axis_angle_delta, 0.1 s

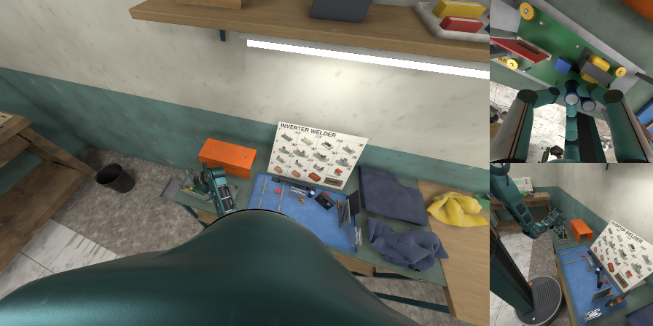R 379 251 64, 0 1 -100, -20 -98 -1, 22, tips 0 -18 151, 17 10 152, -17 10 152. Base. Camera 96 12 843, 53 10 -84, 19 -98 0

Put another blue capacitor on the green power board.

position: 0.0 0.0 -0.3; rotation: -0.54 0.84 -0.03 0.1; gripper: 2.3; thumb: 0.0 -0.1 -0.1; index: 0.0 0.1 -0.1; middle: -0.1 0.1 -0.1
